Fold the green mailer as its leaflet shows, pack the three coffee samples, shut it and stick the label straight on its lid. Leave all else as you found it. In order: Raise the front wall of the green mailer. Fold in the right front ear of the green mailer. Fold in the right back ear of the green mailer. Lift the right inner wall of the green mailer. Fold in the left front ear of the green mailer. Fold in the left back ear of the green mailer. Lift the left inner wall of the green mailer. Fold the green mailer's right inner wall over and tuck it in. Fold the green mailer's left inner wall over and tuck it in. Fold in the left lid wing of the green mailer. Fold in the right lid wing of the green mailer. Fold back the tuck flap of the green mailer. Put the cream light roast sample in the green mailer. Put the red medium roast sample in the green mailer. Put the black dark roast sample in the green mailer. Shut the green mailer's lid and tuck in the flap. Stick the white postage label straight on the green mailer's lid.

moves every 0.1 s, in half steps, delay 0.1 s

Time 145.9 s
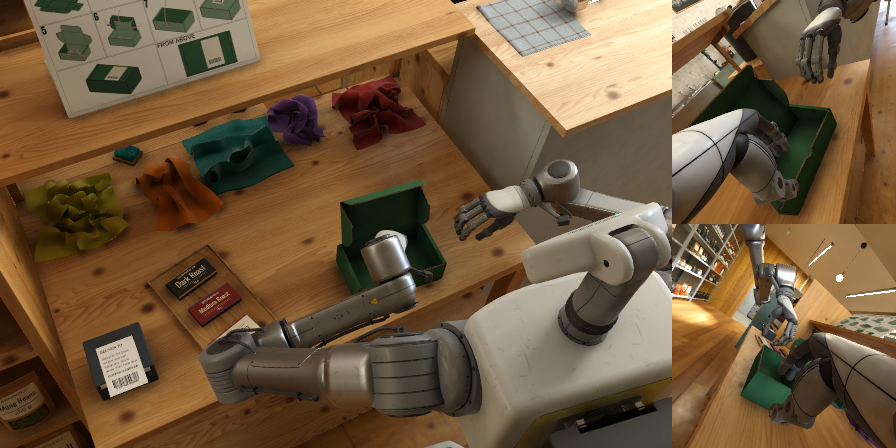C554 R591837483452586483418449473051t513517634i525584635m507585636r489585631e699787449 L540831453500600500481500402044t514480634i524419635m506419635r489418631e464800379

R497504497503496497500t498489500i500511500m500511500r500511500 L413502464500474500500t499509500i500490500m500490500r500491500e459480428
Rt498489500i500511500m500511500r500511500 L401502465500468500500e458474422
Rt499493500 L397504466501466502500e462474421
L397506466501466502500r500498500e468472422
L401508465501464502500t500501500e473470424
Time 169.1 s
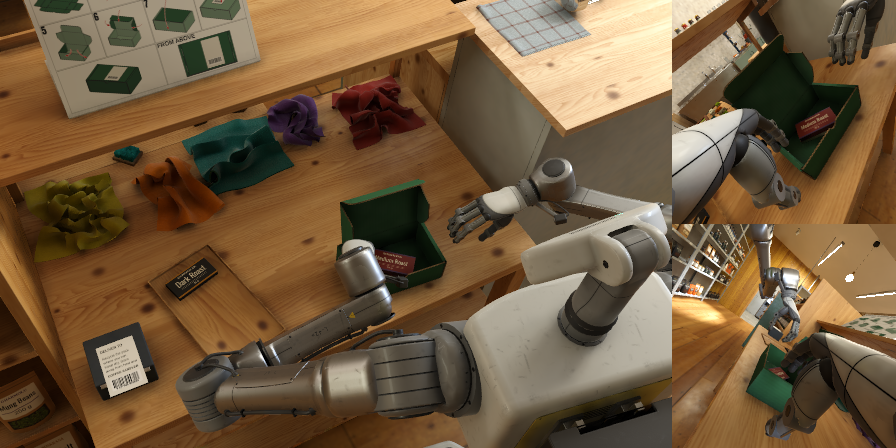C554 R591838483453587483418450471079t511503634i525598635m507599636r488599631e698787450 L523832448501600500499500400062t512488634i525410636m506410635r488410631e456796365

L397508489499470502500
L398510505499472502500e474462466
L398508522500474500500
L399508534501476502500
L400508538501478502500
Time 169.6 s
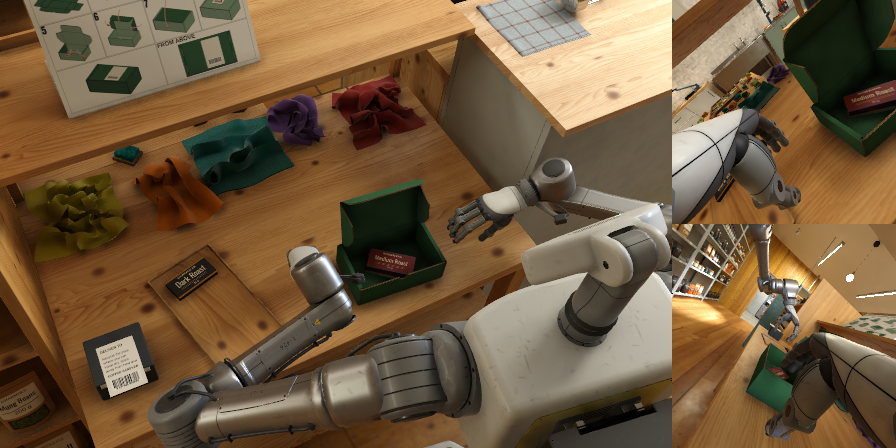C554 R591837483453587483418450471079t511503634i525598635m507599636r488599631e698787450 L496834447501600500526500403062t512488634i525410636m506410635r488410631e449787351

L402508537501478502500
L400508538501476502500
L400508538502476501500
L402508537502478501500e495492520
L400508538501478502500
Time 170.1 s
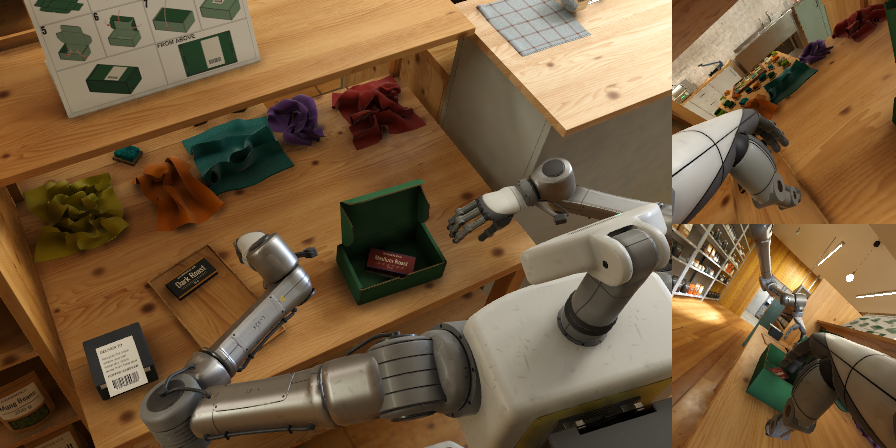C554 R591838483453587483418450471079t511503634i525598635m507599636r488599631e698786450 L469836458501600500545499411062t512488634i525410636m506410635r488410631e447783352

L400510538501476502500
L404514535501476502500
L411524523501476502500
L422534509502478501500
L450528499502486501500
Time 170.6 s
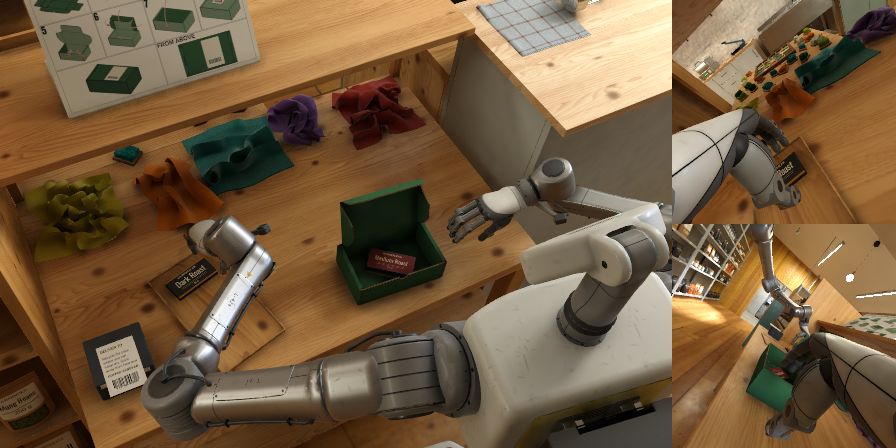C554 R591838483453587483418450471079t511503634i525598635m507599636r488599631e698787450 L441842468501600499565499424062t512488634i525409636m506410635r488410631e448784359

L479514498
L498502499
hold
hold
hold
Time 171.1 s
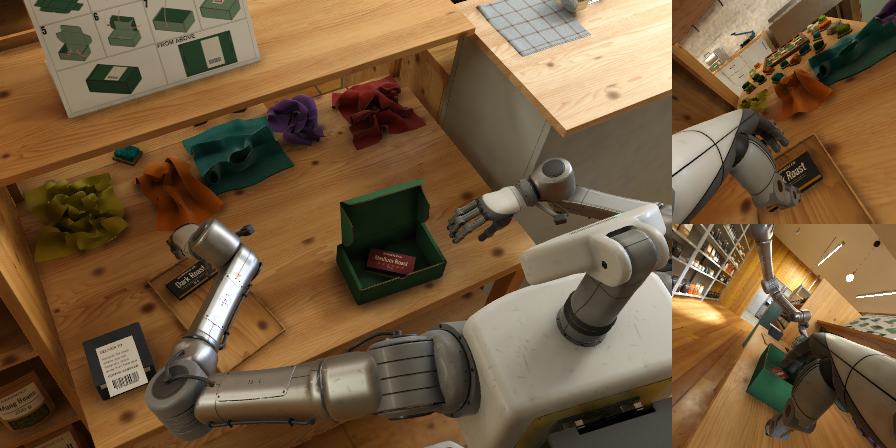C554 R591837483453587483418450471079t511503634i525598635m507599636r488599631e698787450 L436845468500600500568500427062t512488634i525409636m506410635r488410631e448785359

hold
L504498499
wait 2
L502498499
hold
L499502498i500501500
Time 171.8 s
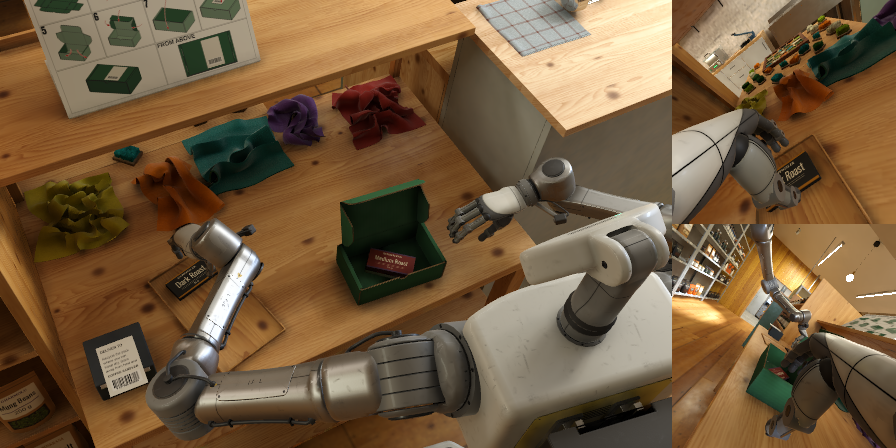C554 R591838483453587483418450471079t511503634i525598635m507599636r488599631e698787450 L436845468500600500568500427062t512488634i525409636m506410635r488410631e448785360

L495526495500498500500
L492552494500496500500e515522508
L494556493e515524508
L499546496e515522508
L501524498
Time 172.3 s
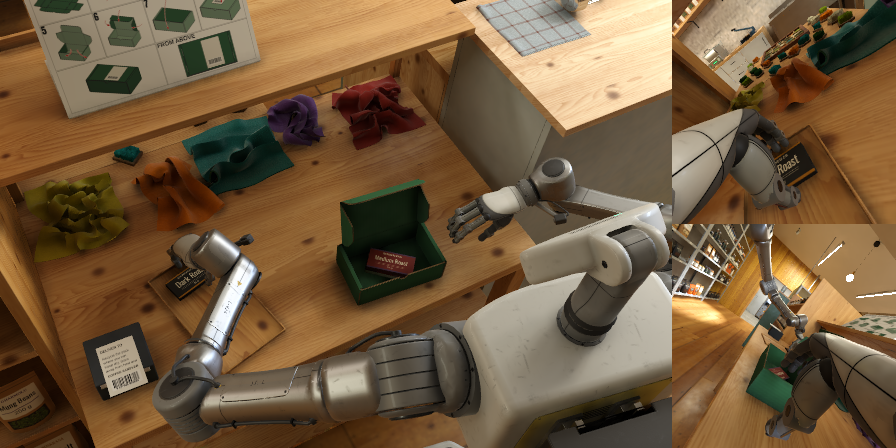C554 R591838483453587483418450471079t511503634i525598635m507599636r488599631e698787450 L435856467501600500569500428062t512488634i525410636m506410635r488410631e451789360

L501506498
hold
Lt500498500i500502500m500502500r500502500
Lt501495500i500505500m500505500r500505500
hold
Lt500499500i500501500m501500500
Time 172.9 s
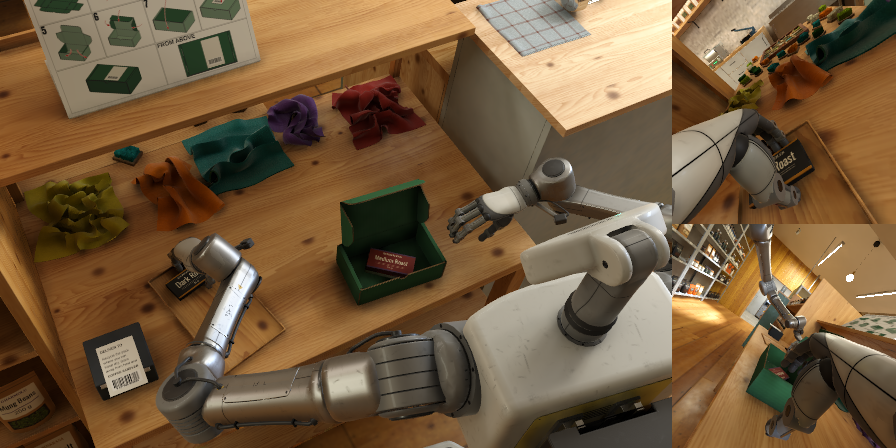C554 R591838483453587483418450471079t511503634i525598635m507599636r488599631e698787450 L435857467500600500569500428057t513486634i525412636m506412635r488413631e452790360

Lt500495500i499503500m500501500
Lt500491499i499505499m500502499
L500500500t500491499m500503500r500504500
Lt500492499i500506500m500503500r500506500
Lt500492499i500505500r500501500
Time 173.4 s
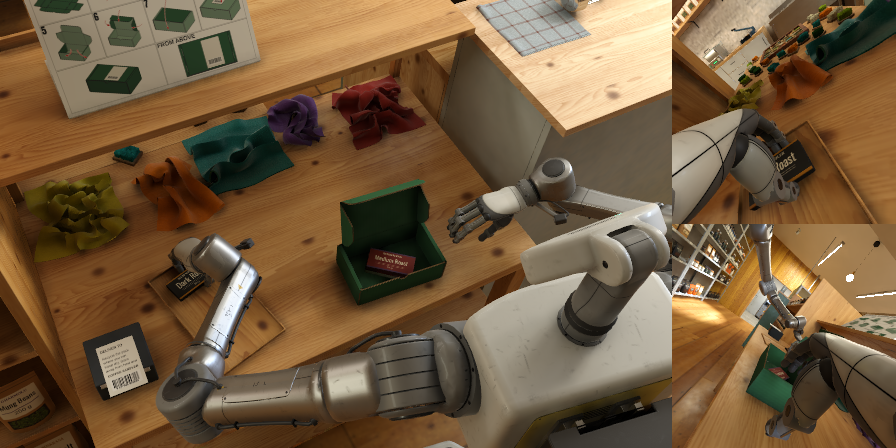C554 R591837483453587483418450471079t511503634i525598635m507599636r488599631e698787450 L435857467500600500569500428052t513482634i525414635m507414635r488414631e452790360

Lt500491499r500501500
Lt500491499
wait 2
L503474497t500491499
L509452495498502501500t500491499
L532446487500508500500t500492499
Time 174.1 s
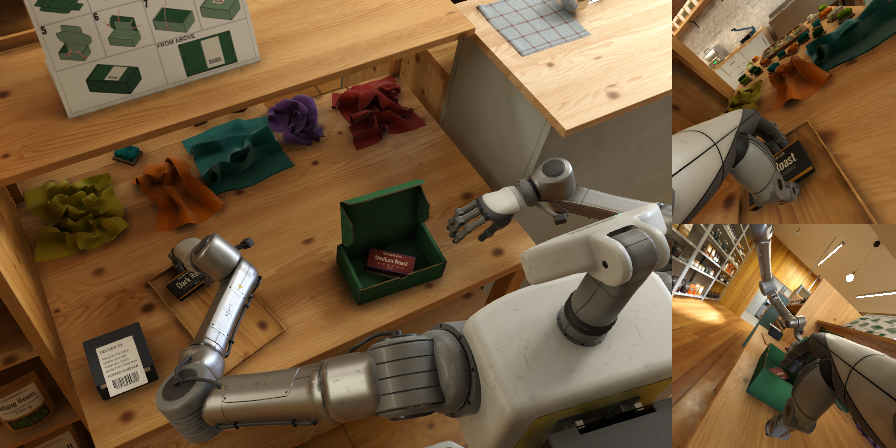C554 R591838483453587483418450471079t511503634i525598635m507599636r488599631e698787450 L435854467500600500569500428051t513483634i525415635m507415635r488415632e450788360

L558456478500514500500t500492499
L583466469500520500500t500492499
L596470465500524500500t500492499e490486472
L601476462500526500500t500492499
L601476462499528498500t500492499
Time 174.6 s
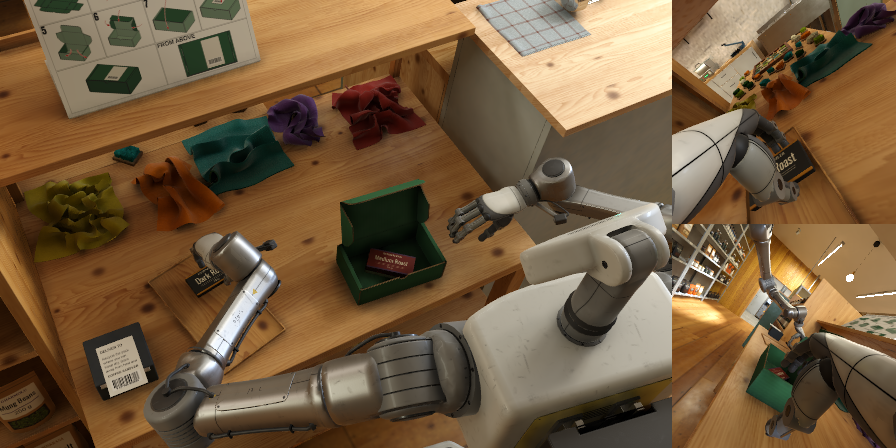C554 R591838483453587483418450471079t511503634i525598635m507599636r488599631e698787450 L453844460499600500557501418051t513483634i525415635m507415635r488415632e448784351

L603478461498528499500t500492499
L601476462498526499500t500492499
L603476461499526498500t500492499
L604476463499528498500t500492499
L604476463499528498500t500492499e501502504
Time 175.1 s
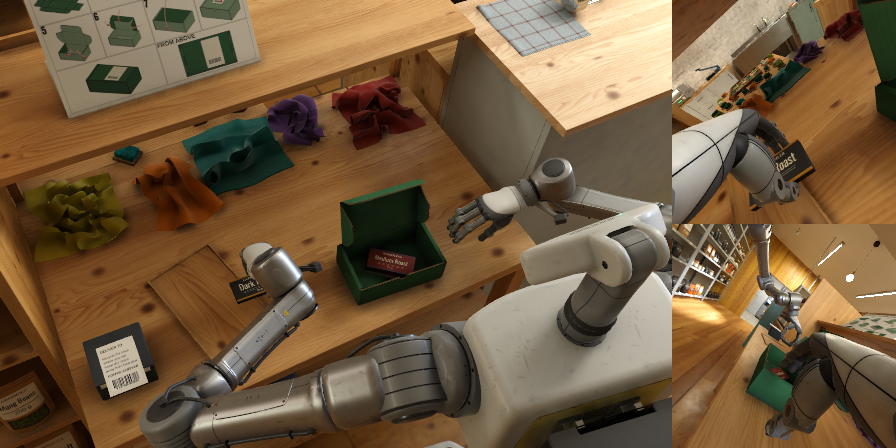C554 R591838483453587483418450471079t511503634i525598635m507599636r488599631e698787450 L480838450500600500536501407051t513483634i525415635m507415635r488415632e448785347

L602476464499526498500t500492499
L602478470500526500500t500492499
L604482479498528501500t500492499
L603486498498528499500t500492499
L604490515499530498500t500492499
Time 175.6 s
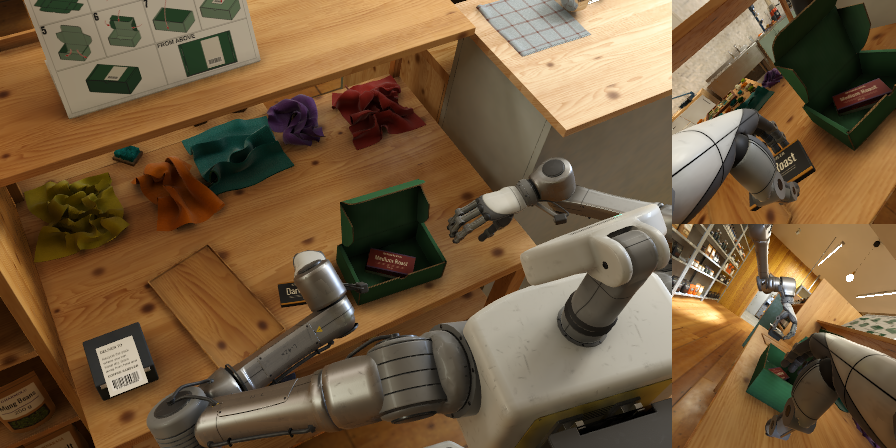C554 R591837483453587483418450471079t511503634i525598635m507599636r488599631e698787450 L506833443499600500512500401051t513483634i525415635m507415635r488415632e451791353

L603494528499530498500t500492499e531532583
L603494534499528498500t500492499e536528592
L602496538500528500500t500492499e541526595
L600496541500526500500t500492499
L589502552499520498500t500492499
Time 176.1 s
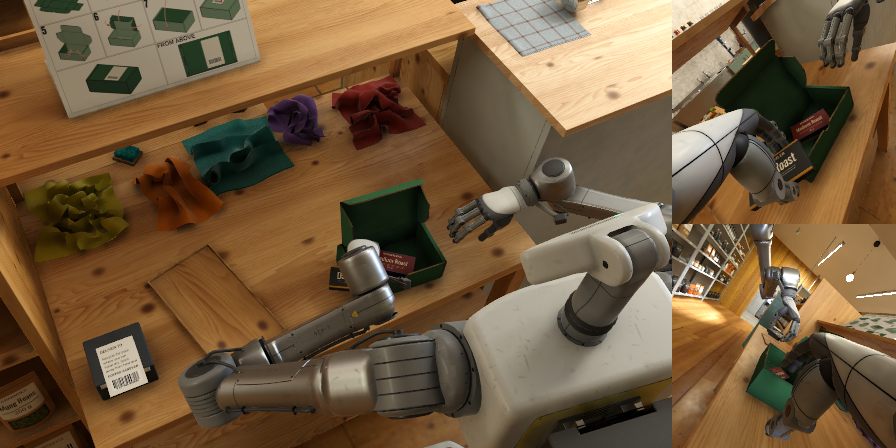C554 R591838483453587483418450471079t511503634i525598635m507599636r488599631e698787450 L534832452499600500486500401051t513482634i525415635m507415635r488415632e462799377

L576508566499512498500t500492499
L564514574t500492499
L553514572502502499500t500492499
L532510549t500492499
L512504522t500492499
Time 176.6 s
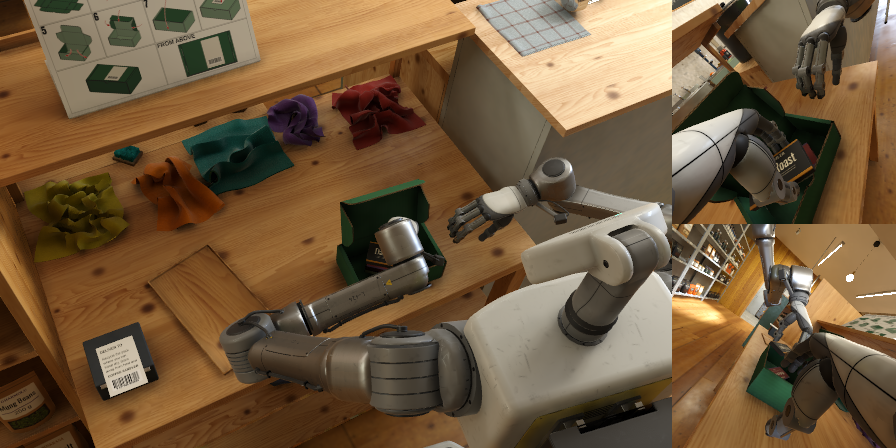C554 R591838483453587483418450471079t511503634i525598635m507599636r488599631e698787450 L552835469499600499477499403051t513482634i525415635m507415635r488415632e476802395

Lt500492499
L498498499t500492499
Lt500492499
Lt500492499
Lt500492499
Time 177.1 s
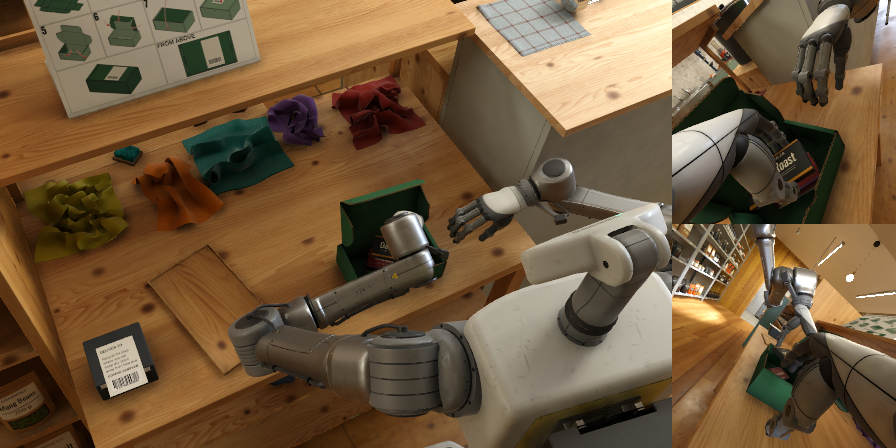C554 R591837483453587483418450471079t511503634i525598635m507599636r488599631e698787450 L553835471499600500478500403051t513482634i525415635m507415635r488415632e476803396

Lt500492499
L497498497t500492499
L495498495t500492499
Lt500492499
Lt500492499
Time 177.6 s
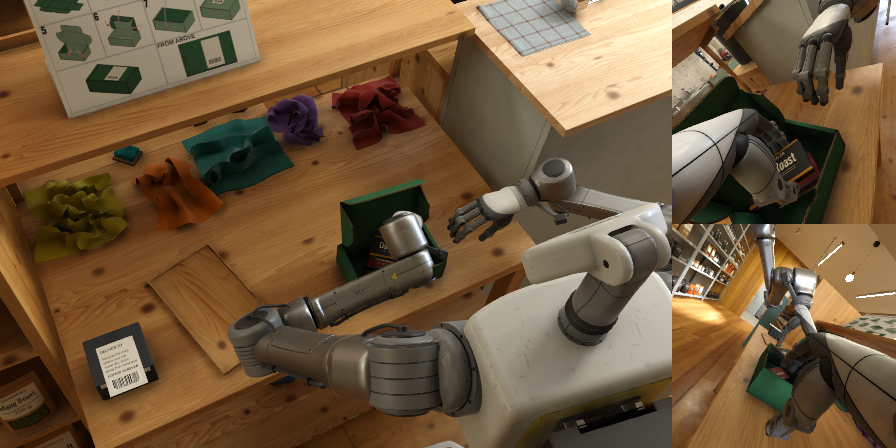C554 R591838483453587483418450471079t511503634i525598635m507599636r488599631e698787450 L552835471500600500478500403051t513482634i525415635m507415635r488415632e476803395

Lt500492499
Lt500492499
L500508506t499492499
L497526519t499492499
L496544522t499492499e506506498
L497558511t499492499e508512490
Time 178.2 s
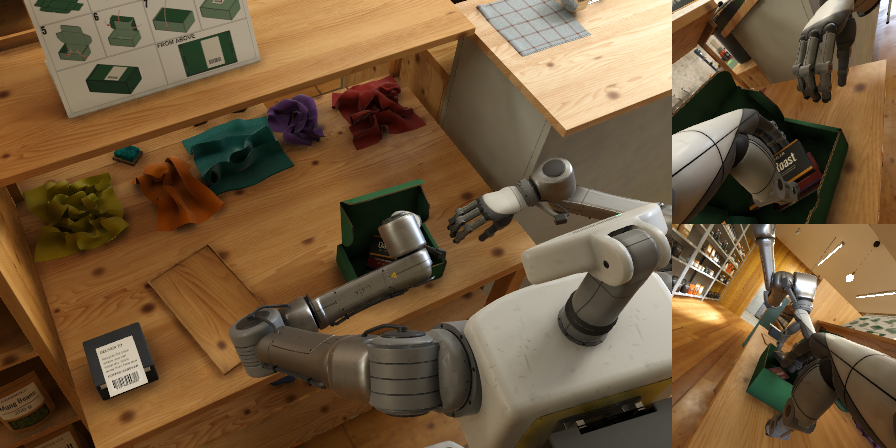C554 R591838483453587483418450471079t511503634i525598635m507599636r488599631e698787450 L552839474499600500478499402051t513482634i525415635m507415635r488415632e477803395

L498560501t499492499e508518483
L499548496t499492499
L499530496t500496500i500502500m500501500r500501500
L499512496t500499500i500501500m500501500r500500501
L499504496t500501500i500499500m500499500r500499500
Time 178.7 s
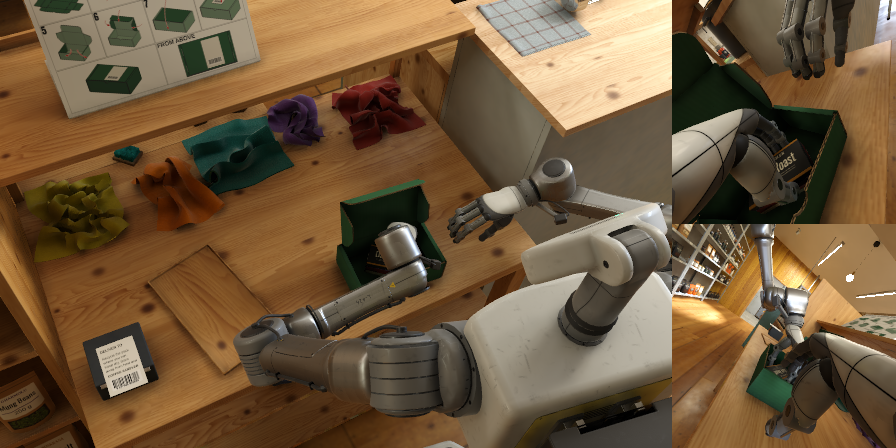C554 R591837483453587483418450471079t511503634i525598635m507599636r488599631e698787450 L552851475500600500478500402052t513483634i525415636m507415635r488415632e479807392

Li500499500r500499500
Lt500501500i500499500m500498500r500498499
Lt500501500i500499500
Li500499500
hold
Lt500501500r500499500
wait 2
L499464498
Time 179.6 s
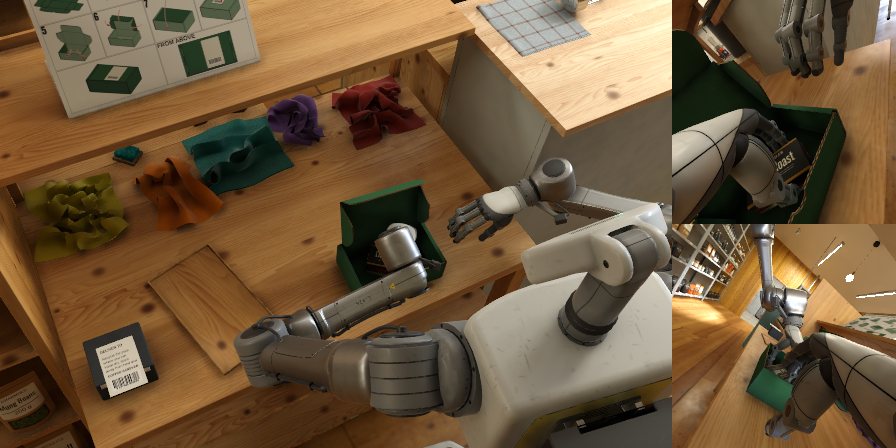C554 R591838483453587483418450471079t511503634i525598635m507599636r488599631e698787450 L552851474500600500478500402056t513485634i525413636m507413635r488412631e479807392

L499428496
L501410487
L499416475501502498500t500502500i500498500m500499500r500499500e478470517
L485440461505510495500
R499494496500502500500i500499500m500499500r500499500 L463466450509520493500
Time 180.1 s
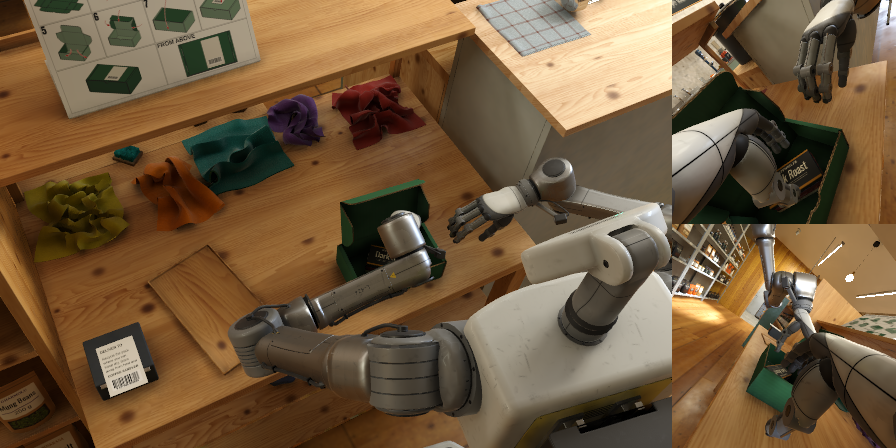C554 R591838483453587483418450471079t511503634i525598635m507599636r488599631e698787450 L552835472500600501477501403057t513486634i525413636m507412635r488412631e475802395

R495474491493514498500i500498500 L447486444512528490500t500502500i500498500m500498500r500498500
R494452485487526497500t500507500i500495500m500498499r500497500 L442492441513530488500i500499500
R495440483484532496500t500501500i500498500m500498500 L440496442513532486500t500503500i500498500m500497500r500497500
R497440482484534496500t500503500i500497500m500496500r500496500 L441496444513532486500t500501500r500499500
R495442483485534498500i500498500m500499500 L442498448513532488500t500503500i500497500m500497500r500497500
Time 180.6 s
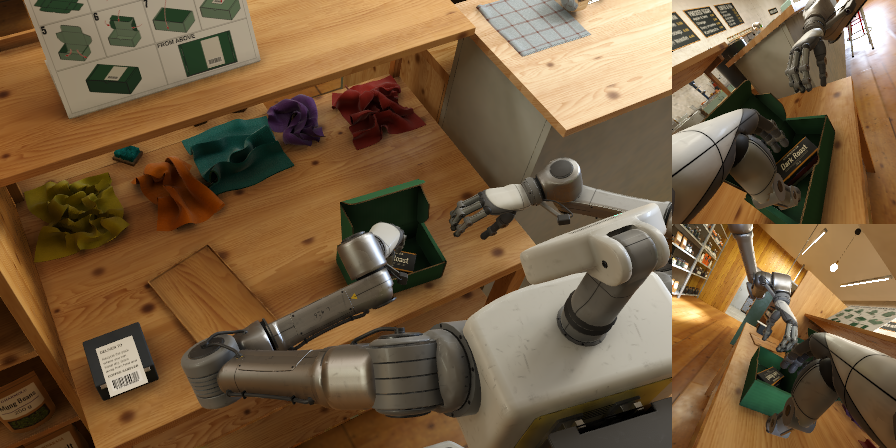C554 R590829481452586484414450488073t511507634i525595635m507597635r488597631e704782448 L540830459510599510455514412062t512488634i525410636m507410635r488409631e456793374

R495442483483532498500t500508500i500494500m500498500r500497500 L442502454515530487500t500501500i500499500m500499500r500499500
R493442483483532498500t500500499i500498500m500498500 L443508468513532486500t499503500i500497500m500497500r500497500
R491444484484532496500t500502500i500498500m500495500r500497500 L445512480513532486500t500501500i500499500m500499500
R486454485487528497500t500501500i500498500m500498500 L448512494511528489500t499504500i500496500m500496500r500496500
R480464487487524497500t500511500i500493500m500497500 L458514499510524491500
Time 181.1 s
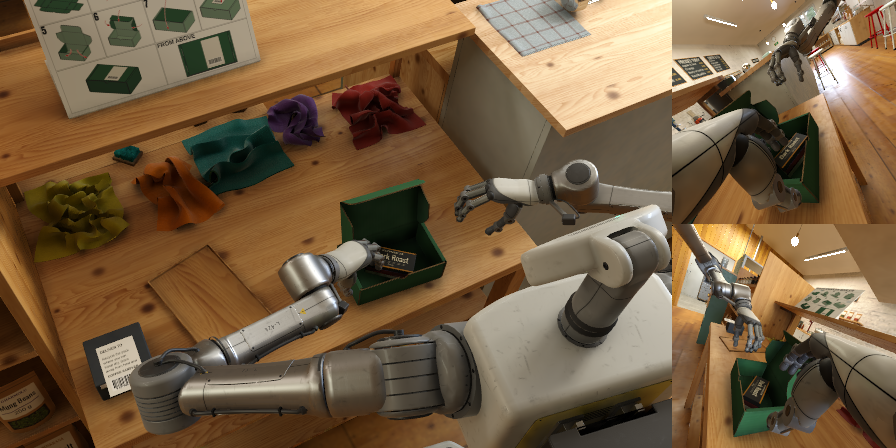C554 R588813477451586487414455525066t512509634i525591635m507592635r489592631e713765449 L524832449527595518433532433068t512491634i525407636m507407635r488406631e440765359

R476470488487522499500t500502500i500498500m500498500r500498500 L462514504510520491500t500502500i500498500m500498500
R472470489489522499500t500502500i500498500r500498500 L460512505510518491500t500502500i500498500m500498500r500498500e497370602
R470474488489520499500t500498500i500502500m500498500 L454510505509516493500
R467474486489520499500t500501500i501500500 L458510499509520493500t500502500i500498500
R460470484487524497500i500499500r500498500e436402561 L458512497509524493500t500502500i500498500m500498500r500498500
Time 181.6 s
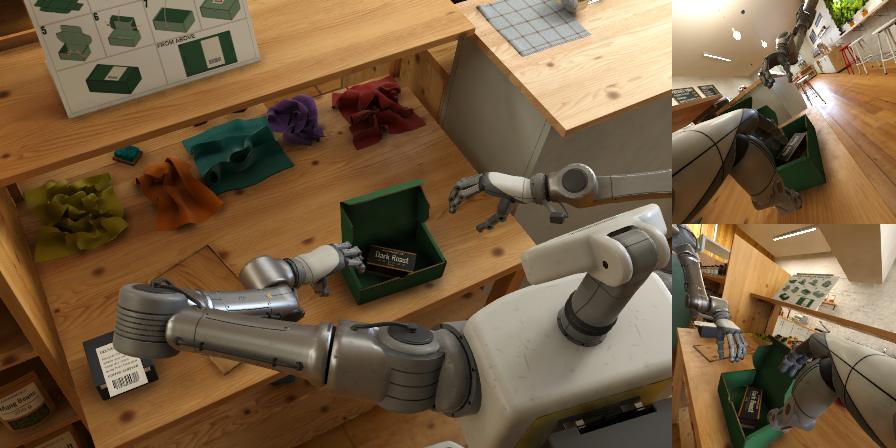C554 R582807474449585487420459545059t512514634i525587635m507590635r489590631e709749458 L515835450537590522426543448075t511495634i525403636m507403635r488402631e439742376

R454466484486530495500t500508499i500494500m500498500r500496500e423404559 L458514497509526493500e513486538
R450466485486532494500t500502500i500498500m500497500r500497500e417418554 L470512498507520494500e513502538
R450466485484534494500t500503500i500498500m500498500r500496500e415436546 L487506497503510495500e508506523
R452466482484534496500t500510499i500494499m500495499e416446542 L499500498
R452468484486532495500t500502500i500498500m500497500r500497500
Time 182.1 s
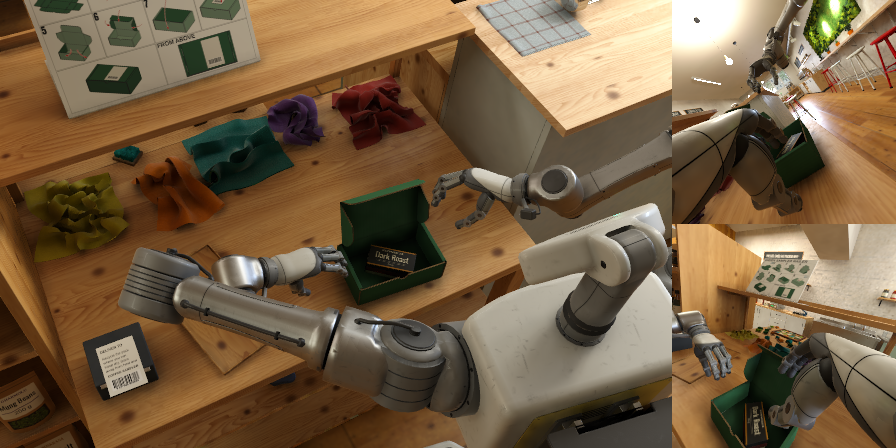C554 R568797471448585489437471572051t513518634i525584635m507587635r489585631e686724474 L506837450546586521421550464079t511496634i525401636m507401635r488401631e441738385

R449472497486528495500m500499500
R448480516488524495500m500498500r500498500
R444488546491520498500e433478519
R444496569494514500500t500501500i500499500e442484514
R444500582496512499500t500502500m499500500e447492512 L502498499
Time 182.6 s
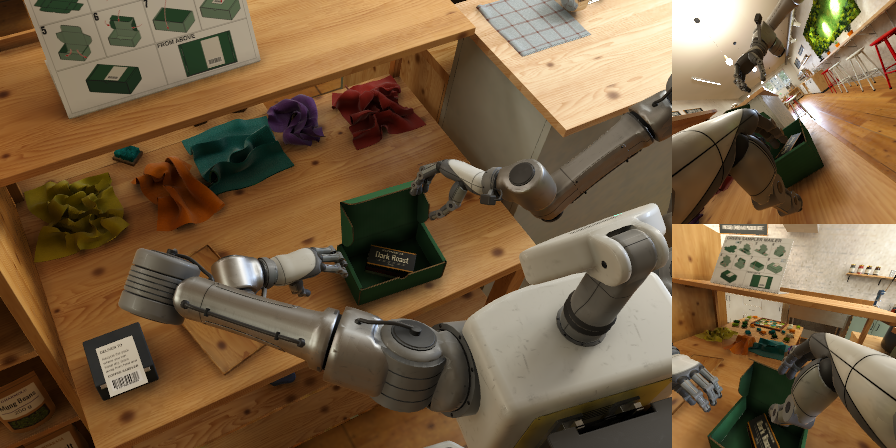C554 R556793474449586491453481586046t514520634i525582635m507583635r489583631e670718479 L506838450546586521421550464079t511496634i525401636m507401635r488401631e441738385

R445502586496510499500t500507499i500496500m500499500r500499500e445498511
R446502583496510499500t500501500i499500500m500501500e442500510
R452500573498510501500t500499500i499500500m500498500e448502508
R470500548i500501500
R487498522500504500500
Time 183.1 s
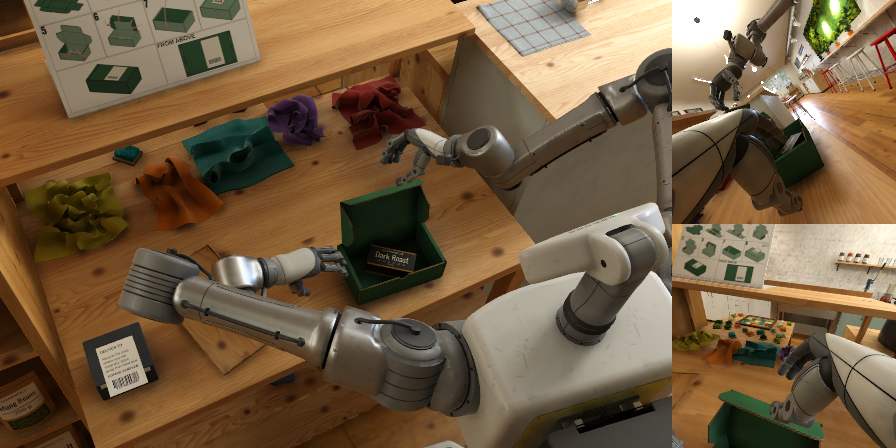C554 R541794496450586492461486591042t514523634i524580635m506582635r489582632e656716481 L506838450546586521421550464079t511496634i525401636m507401635r488401631e441738385

hold
hold
hold
hold
hold
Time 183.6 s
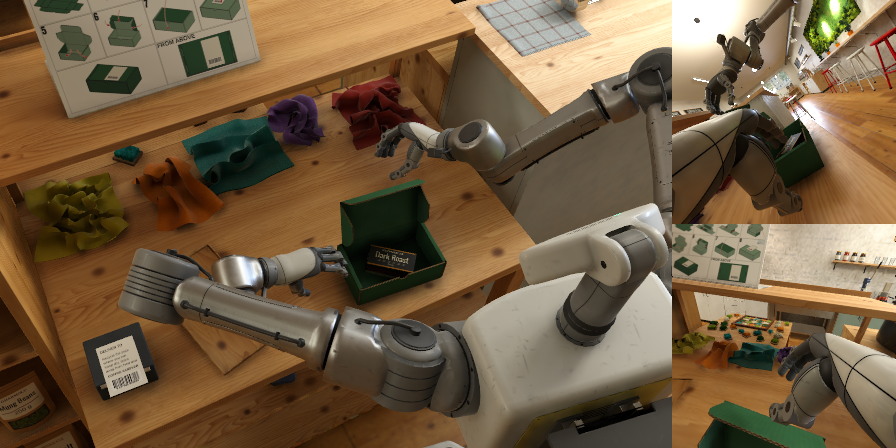C554 R539794499450586492463486592043t514521634i525580635m506581635r489581632e654716482 L506838450546586521421550464079t511496634i525401636m507401635r488401631e441738385

hold
L504498499
L506498498
L506498498
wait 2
R502510499 L518516505
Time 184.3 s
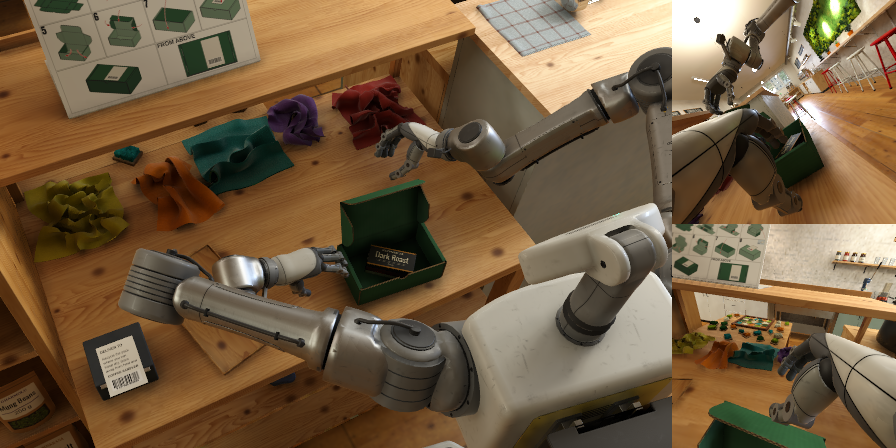C554 R539794499449586492463486592043t514521634i525580635m506581635r489581632e654716482 L507838450546586521421550464079t511496634i525401636m507401635r488401631e441738385

R503520497 L534532511
R503526497 L536536511
R503526497 L525532508
R506524490 L516528504
R507520481 L508522500
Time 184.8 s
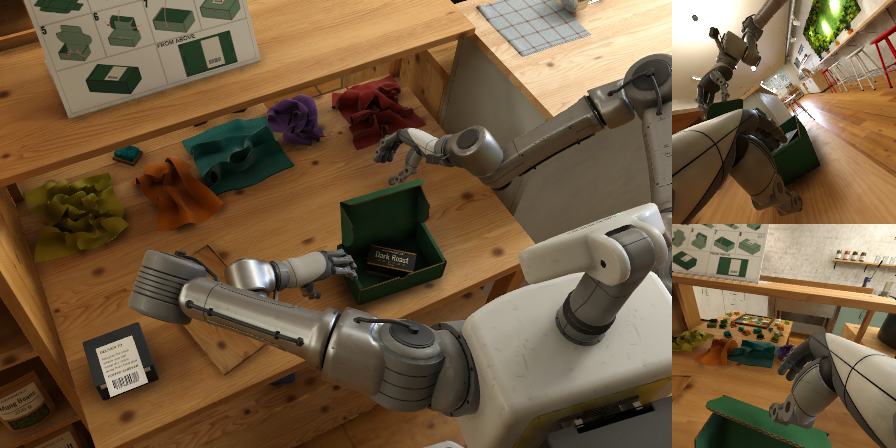C554 R539800499450586492463486592043t514521634i525580635m506581635r489581632e654722483 L513846453546586520421550464079t511496634i525401636m507401635r488401631e444747390

R513516465498498501500e502512501 L506512498
R520512453
R525510447496500499500 L504508499m500504501
R525514447 Li500502500
R524518450495500497500t500498500 Lm500505502
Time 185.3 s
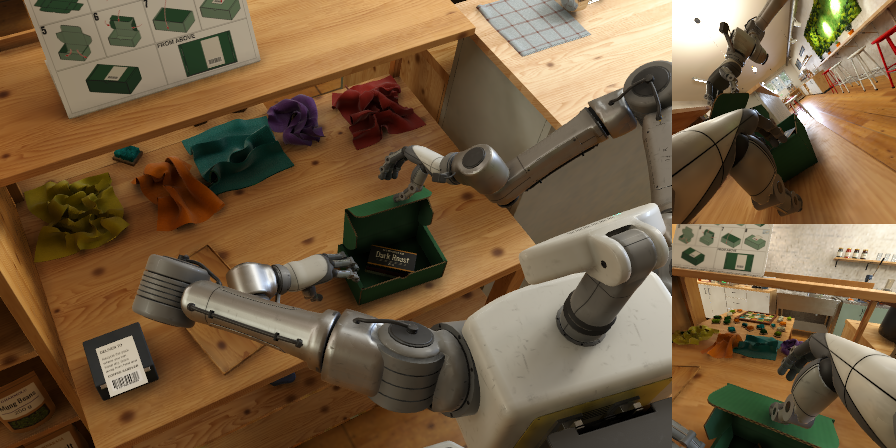C554 R543803488450586491463488592042t514522634i525580635m506581635r489581632e657725483 L513847453547585522422552464081t511496634i525400635m507398634r488401631e444748390

R522522450495500497500i500501500m500501500
R520528453495500497500t499497500 Lm500506502
R521534455493498498500t499496500i500502500m500502500r500502500
R518538462t499494500i500502500m500502500 Lm499507502
R516544467496500499500
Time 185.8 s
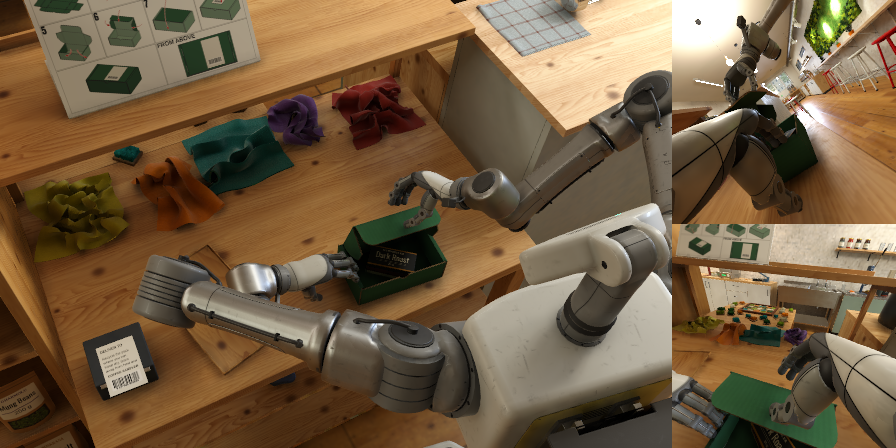C554 R548810477451586487462493592044t514521634i525581635m506582635r489582632e658731483 L513847453547585522422552465080t511496634i525401635m507399635r488401631e444749390

R513544472496500499500t499492500i500504500m500504500r500504500 Lm499508501
R510544476t499495501i500502500m500502500r500502500e509560495
R506540486502500501500t499493500i500505500m500505500r500505500e509564493
R504538493507500502500t499496500i500502500m500502500 Li500499500m500508501
R503534495514500506500i500503500m500502500r500503500 Lm500508501
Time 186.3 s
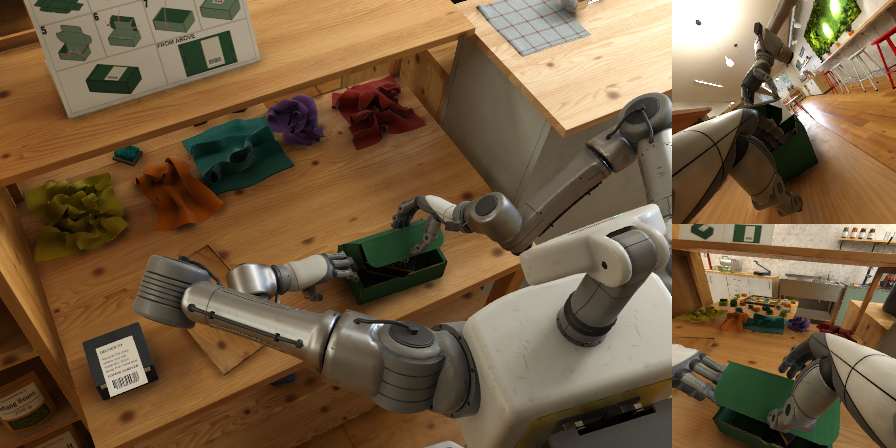C554 R550821470452586485462495592057t512512634i525585635m506586635r489587631e660744482 L513847453548585522422552465080t511496634i525402635m506400635r488401631e444749390

R503530497519500509500t500502500i500498500m500498500 Lm500509501
R505524496522500511500t501509500i500496500r500499500
R503518497524500510500t501510500r500499500e499546490
R504512499521500509500t501509500i500496500
R502510499519502507500t500507500i500497500m500496500r500498500 Lm500510501
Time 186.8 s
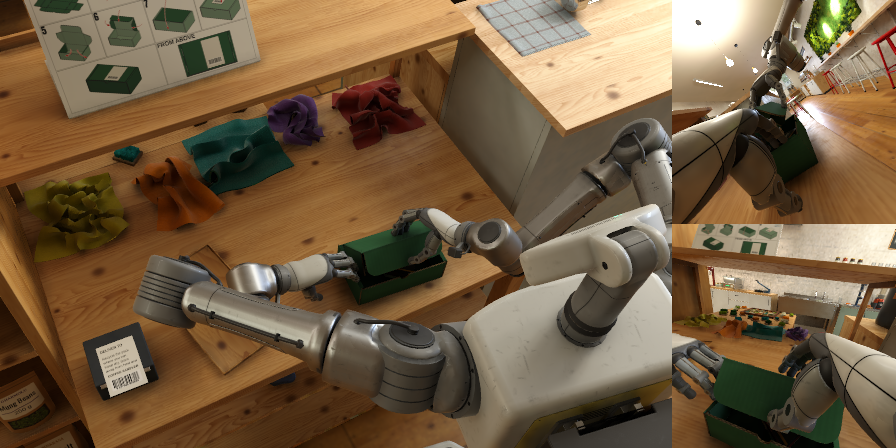C554 R551828469446584501463475589054t513515634i525584635m506586635r489590631e661760479 L513847453548585522422552465080t511496634i525401635m506400635r488401631e444749390

R503510497519502507500t500506500i500497500
R505512495519500509500t500506500i500497500m500495500r500498500
R508520492522500511500t499506499i500497499m500494499e498542486
R509526487524500510500t499506499i500496499m500494499 Lm499511501
R506532486524500510500t499506499m500493499
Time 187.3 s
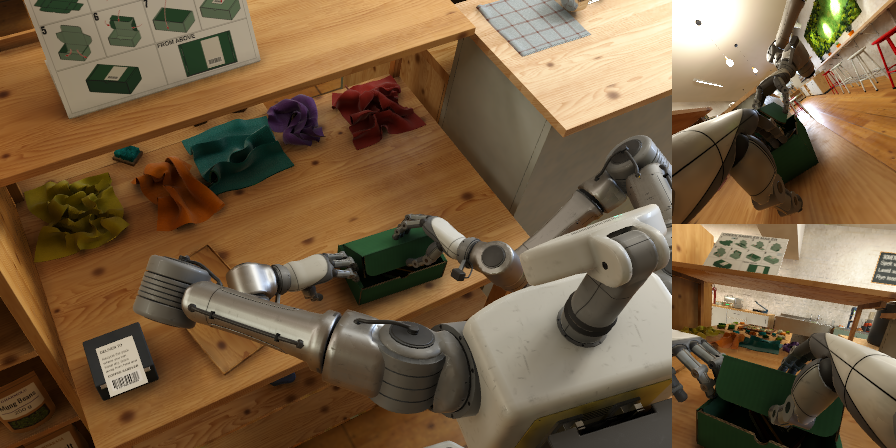C554 R552831468439578516466456583047t513519634i525581635m507584635r489588631e661770476 L513847453548585522422552465080t511496634i525401635m507400635r488401631e444749390

R507532488519500509500t499506499r500499500
R506522492512500505500t499505499 Lm500511500
Rt498505499m499495499 Lm500511500
Rt498505499r500499500
Rt498505499 Lm500511500
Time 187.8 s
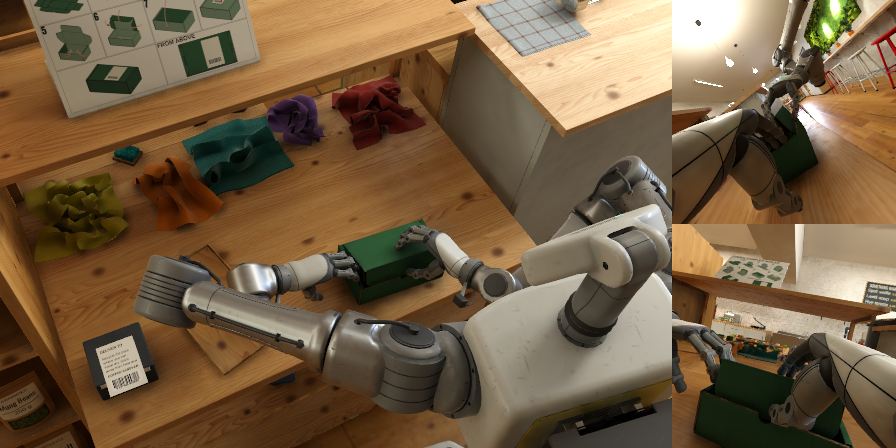C554 R552836466436573525468445577045t514520634i525578635m507583635r489588631e660777473 L513847453548585522422553465080t511496634i525401635m506400635r488401631e444749390

Rt498505499
Rt498505499 Lm500512500
R501500504498500499500t498504499m500496499
R504502501488500495500t499501500i500500501m500498500e500482508
R506502500477500492500t500499500i500501500m500501500r500501500
R508502500472500489500
R508502498472500489500t500499500i500500499m499499500
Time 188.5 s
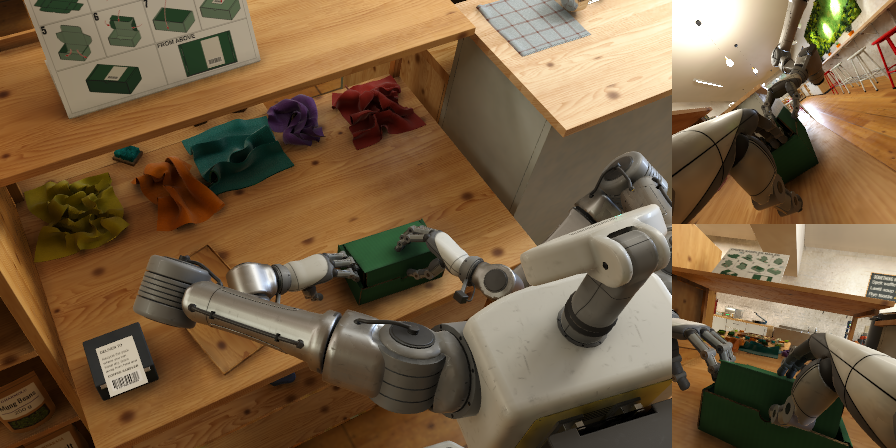C554 R553837466439577517466455583046t514519634i525579635m507585635r489589631e662773474 L513847453548585522422553465079t511496634i525401635m507401635r488401631e444749390

R508504498476502490500m499499500
R505506496479502491500t500498500i500502500m499500500r499500500
R503506495481500493500t499495500i500506501m500504500r499503500 Lm499513500
R503508495484500494500t500499500i500502500m500501500r499499500
R503514495488500495500t499496500i500505500m500504500r499501500
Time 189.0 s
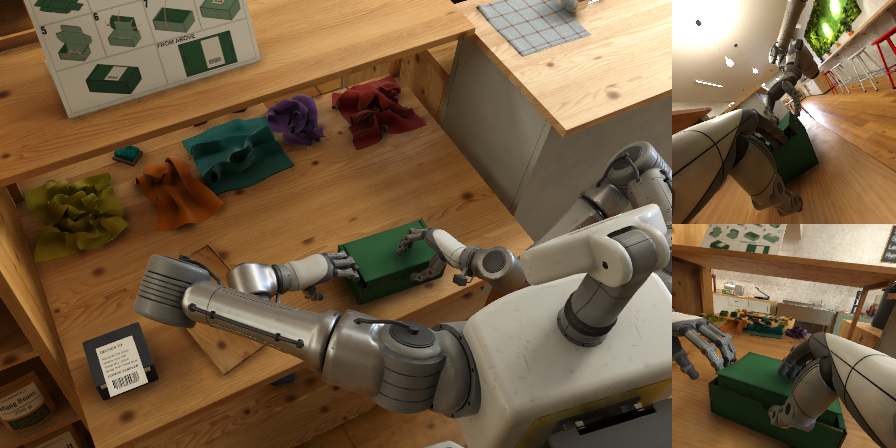C554 R554838464445583502463473589050t513517634i525581635m506586635r489593631e663769476 L514847453548585522422553465079t511496634i525401635m507401635r488401631e444749390

R503520495491500496500t499496500i500507500m500504500r499503500 L499508496
R503516497493500498500m500503500 L490492492
Ri500505501 L478474489497496505500t500499500i500502500m500508500r501502500
L476464488499486504500t500496500i500503500m501498500
Rt500499500i500501500 L478464487499476502500t500499500i500502500m501495500
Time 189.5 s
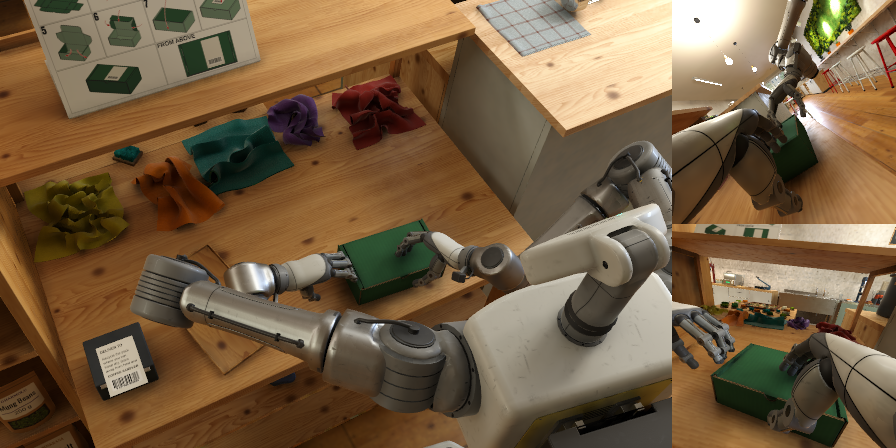C554 R555841463447585497463480591062t512512634i525590635m507591635r490597631e663769476 L510844452546586522422551463074t511496634i525402635m506411635r489401631e442744385

Rr497499501 L480468487498468501500t501497500i500504500r500504500
L482470488500464500500t500496500i500503500m500504500r500506500e480500419
L482472488502462499500t501484499i499509500m500507499
Rr497498501 L483472490500462500500t500499500i500502500m500503500r500501500
L483474490501466502500t500499500i500504500m500502500r500503500e494510425
